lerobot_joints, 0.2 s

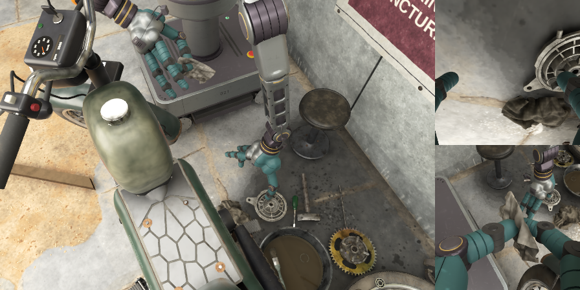R joints -1 98 30 103 -43 25 3, 165 337 556, -63 40 -67, 54 84 0, 0, tips 0 3 221, 37 149 218, 0 29 231, -37 149 218. L joints 91 106 -11 48 -90 -22 -71, 25 669 67, 22 6 -97, -22 98 1, 168, tips 0 100 232, 37 -164 206, 0 -97 234, -37 -164 206. Torso joints 11. Camera 368 1139 1347, -17 -47 -86, -92 39 -3
{"right_j1.pos": -1.0, "right_j2.pos": 98.2, "right_j3.pos": 29.7, "right_j4.pos": 103.3, "right_j5.pos": -42.9, "right_j6.pos": 24.7, "right_j7.pos": 2.9, "right_grip.pos": 0, "right_thumb_x.pos": 0.0, "right_thumb_y.pos": 2.8, "right_thumb_z.pos": 220.8, "right_index_x.pos": 36.8, "right_index_y.pos": 149.0, "right_index_z.pos": 217.9, "right_middle_x.pos": 0.0, "right_middle_y.pos": 28.7, "right_middle_z.pos": 231.1, "right_ring_x.pos": -36.8, "right_ring_y.pos": 149.0, "right_ring_z.pos": 217.8, "left_j1.pos": 91.2, "left_j2.pos": 105.8, "left_j3.pos": -11.5, "left_j4.pos": 48.5, "left_j5.pos": -89.7, "left_j6.pos": -22.1, "left_j7.pos": -70.7, "left_grip.pos": 83, "left_thumb_x.pos": 0.0, "left_thumb_y.pos": 99.9, "left_thumb_z.pos": 232.1, "left_index_x.pos": 36.8, "left_index_y.pos": -164.4, "left_index_z.pos": 206.3, "left_middle_x.pos": 0.0, "left_middle_y.pos": -96.8, "left_middle_z.pos": 234.3, "left_ring_x.pos": -36.8, "left_ring_y.pos": -164.4, "left_ring_z.pos": 206.3, "t1.pos": 10.7}

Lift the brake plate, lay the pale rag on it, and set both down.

{"right_j1.pos": -0.8, "right_j2.pos": 98.3, "right_j3.pos": 29.8, "right_j4.pos": 103.2, "right_j5.pos": -42.9, "right_j6.pos": 24.9, "right_j7.pos": 2.7, "right_grip.pos": 0, "right_thumb_x.pos": 0.0, "right_thumb_y.pos": 9.8, "right_thumb_z.pos": 216.8, "right_index_x.pos": 36.9, "right_index_y.pos": 148.5, "right_index_z.pos": 218.1, "right_middle_x.pos": 0.0, "right_middle_y.pos": 16.0, "right_middle_z.pos": 227.1, "right_ring_x.pos": -36.9, "right_ring_y.pos": 148.9, "right_ring_z.pos": 218.0, "left_j1.pos": 90.8, "left_j2.pos": 109.8, "left_j3.pos": -13.3, "left_j4.pos": 42.3, "left_j5.pos": -91.2, "left_j6.pos": -22.0, "left_j7.pos": -66.5, "left_grip.pos": 84, "left_thumb_x.pos": 0.0, "left_thumb_y.pos": 100.4, "left_thumb_z.pos": 231.3, "left_index_x.pos": 36.9, "left_index_y.pos": -164.4, "left_index_z.pos": 206.3, "left_middle_x.pos": 0.0, "left_middle_y.pos": -96.9, "left_middle_z.pos": 235.1, "left_ring_x.pos": -36.9, "left_ring_y.pos": -164.4, "left_ring_z.pos": 206.3, "t1.pos": 10.8}
